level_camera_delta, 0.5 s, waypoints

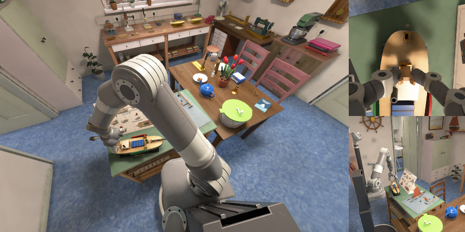R -374 736 292, -9 99 4, -17 -6 98, 11, tips 0 -20 175, 30 94 176, 0 15 178, -30 95 176. Camera 870, 0 82 58, 100 0 0

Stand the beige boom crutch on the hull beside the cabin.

R500507500500500500489t500510496i500500500m500483493r500500500
